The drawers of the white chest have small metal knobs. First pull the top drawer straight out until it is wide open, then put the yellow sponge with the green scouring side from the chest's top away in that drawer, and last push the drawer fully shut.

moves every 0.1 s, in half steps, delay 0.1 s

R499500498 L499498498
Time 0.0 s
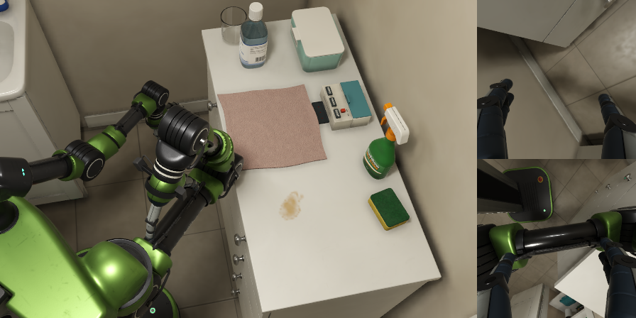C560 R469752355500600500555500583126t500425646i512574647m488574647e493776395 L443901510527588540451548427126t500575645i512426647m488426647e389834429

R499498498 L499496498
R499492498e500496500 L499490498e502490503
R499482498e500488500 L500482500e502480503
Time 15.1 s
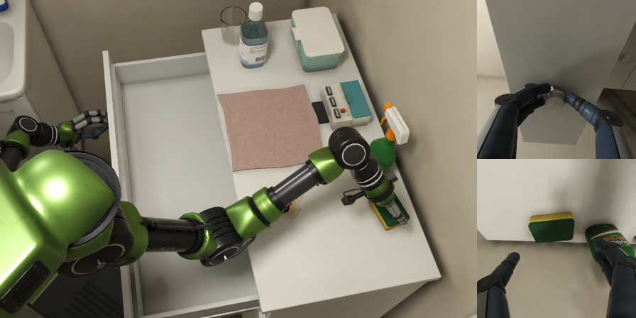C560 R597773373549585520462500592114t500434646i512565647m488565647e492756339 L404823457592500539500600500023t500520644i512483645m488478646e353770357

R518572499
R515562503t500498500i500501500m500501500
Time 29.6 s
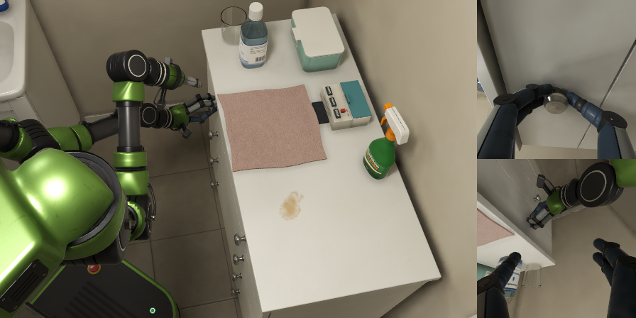C560 R462771458506585553401500512111t500435646i512564647m488564646e444764353 L487822475592500539500600500041t500531644i512478643m488467646e379765400

L505500497t500518500i500472501m500499500
R501498497 Lt500505500i500487502m500500501
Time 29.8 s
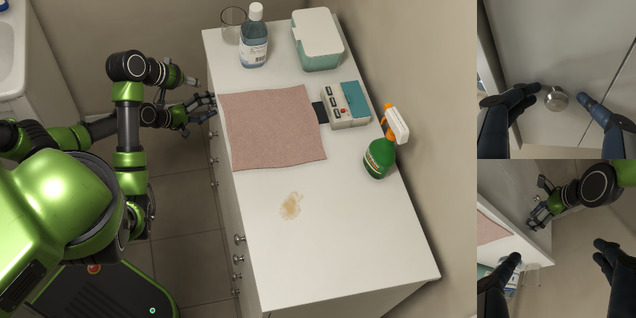C560 R462772458506585553401500512111t500435646i512564647m488564646e444764354 L486823475592499539501600500067t500547645i512463644m488461646e379765400

Lt500486500i500507502m500507500
Lt500470497i500521500m500516498
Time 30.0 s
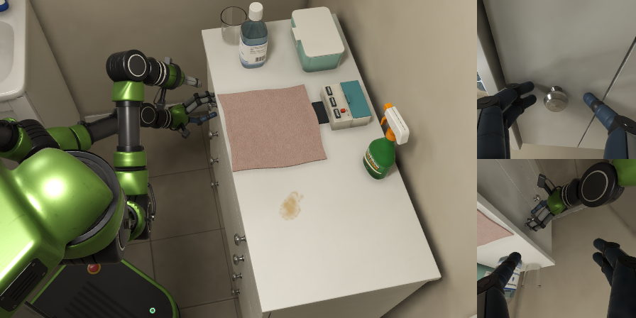C560 R462772458506585553401500512111t500435646i512564647m488564646e444764354 L486822475592499539501600500072t500550645i512459644m488462647e379765400

Lt500463492i500526497m500523495
R502500499 L493506492t500477494i500522497m500514497
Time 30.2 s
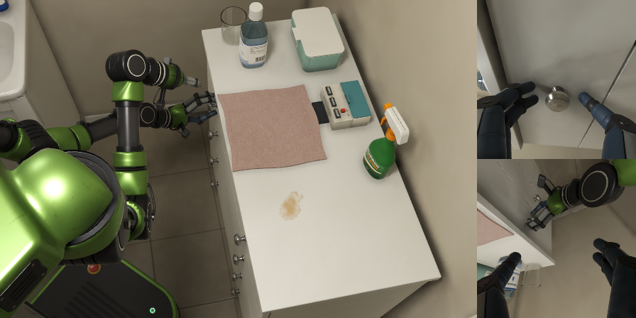C560 R462771458506585553401500512111t500435646i512564647m488564646e444764353 L486821475592498539502600501045t500530644i512464645m488472645e379765400

L473508488t500496499i500509500m500501500
R501498497 L437500478t500514503i500485503m500483503
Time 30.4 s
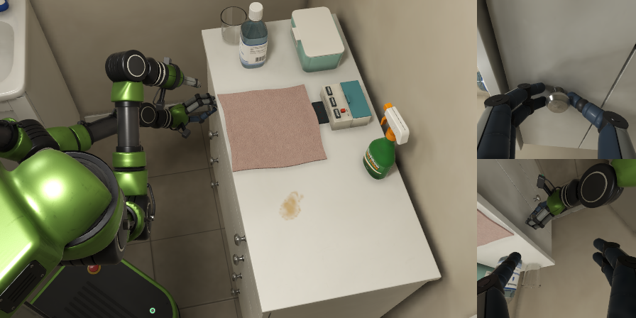C560 R462772458506585553401500512111t500435646i512564647m488564646e444764354 L487822475592499539501600500024t500522642i512481643m488481643e379765400

L400496469t500526503i500472503m500473503
L376494467t500535502i500468502m500469502
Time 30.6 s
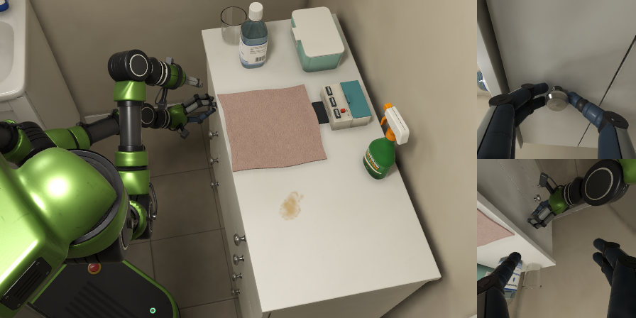C560 R463772458506585553401500512111t500435646i512564647m488564646e444764353 L482822473592499539501600500042t500530644i512472646m488471646e372768395

R496498497 L370492468t500523500
L387492474t500510500
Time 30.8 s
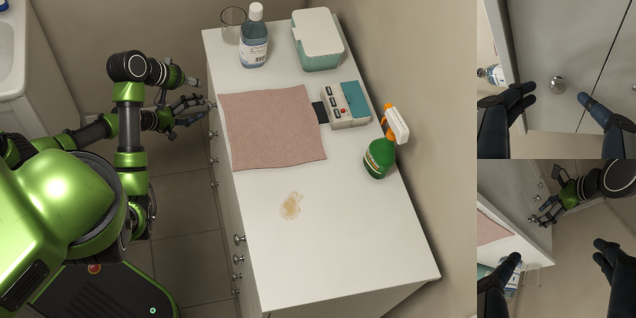C560 R462771457506585553401500512111t500435646i512564647m488564646e444764353 L471821470592500539500600500084t500553646i512451647m488451647e364771388

L412492478
L447494486
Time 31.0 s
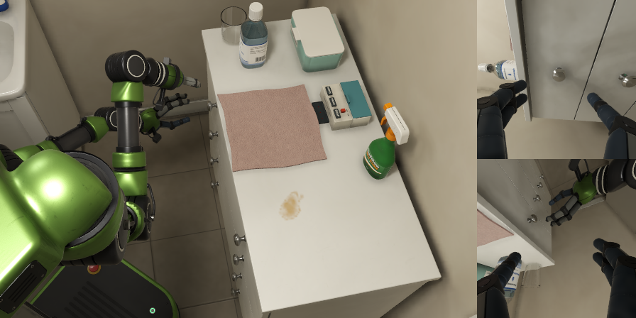C560 R462772458506585553401500512111t500435646i512564647m488564646e444764353 L461821468592500539500600500095t500557646i512445647m488445647e358772383

L472496491
hold
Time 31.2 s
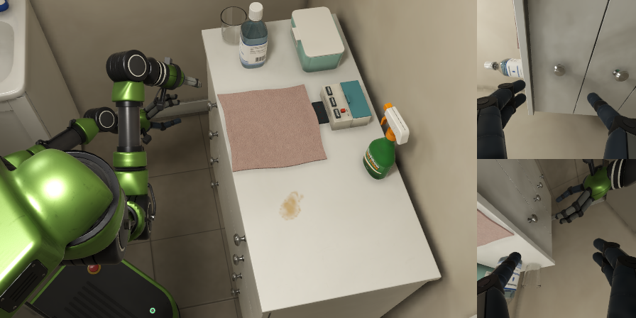C560 R462772458506585553401500512111t500435646i512564647m488564646e444764353 L456820467592500539500600500095t500557646i512445647m488445647e357772380

hold
hold
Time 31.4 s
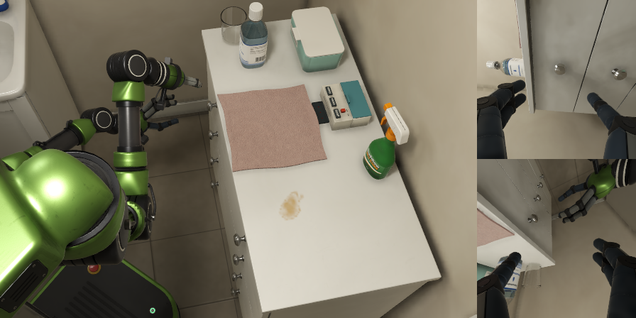C560 R462772458506585553401500512111t500435646i512564647m488564646e444764353 L456820467592500539500600500095t500557646i512445647m488445647e356772380

hold
hold
L502500499
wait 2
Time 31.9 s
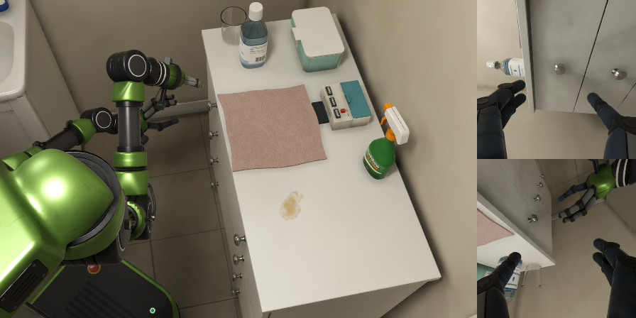C560 R462772458506585553401500512111t500435646i512564647m488564646e444764353 L456821467592500539500600500095t500557646i512445647m488445647e357772380

L501498497
hold
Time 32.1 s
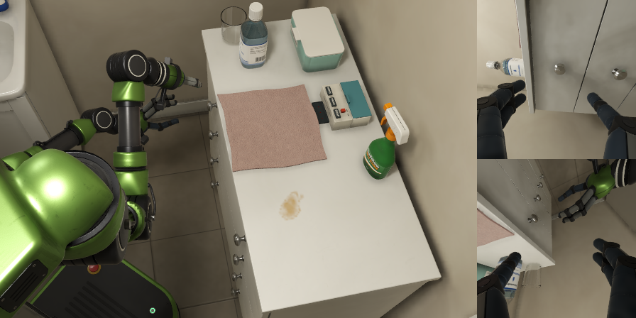C560 R462772458506585553401500512111t500435646i512564647m488564646e444764353 L456821467592500539500600500095t500557646i512445647m488445647e357772380

hold
hold
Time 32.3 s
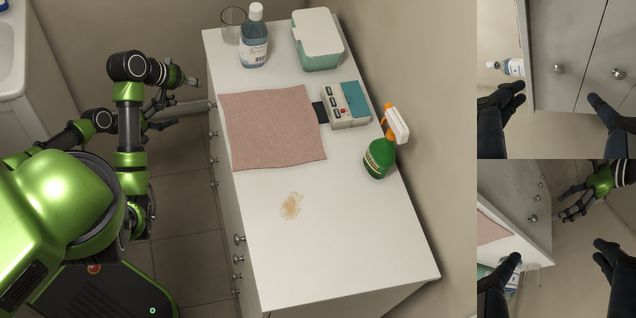C560 R462772458506585553401500512111t500435646i512564647m488564646e444764353 L456821467592500539500600500095t500557646i512445647m488445647e357772380

hold
hold
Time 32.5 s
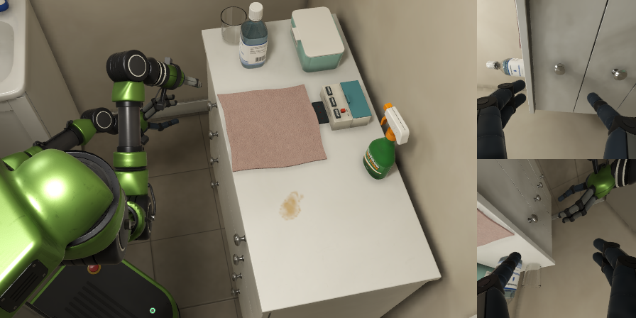C560 R462772458506585553401500512111t500435646i512564647m488564646e444764353 L456821467592500539500600500095t500557646i512445647m488445647e357772380

hold
hold
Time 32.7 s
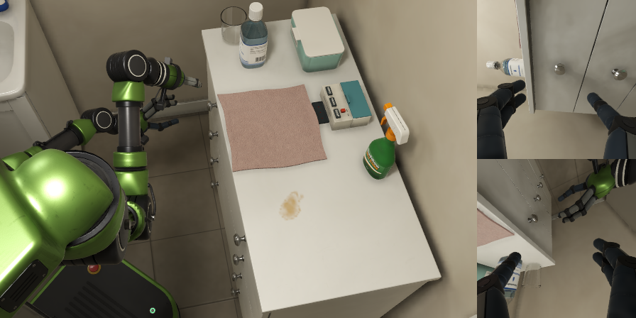C560 R462772458506585553401500512111t500435646i512564647m488564646e444764353 L456821467592500539500600500095t500557646i512445647m488445647e357772380

done
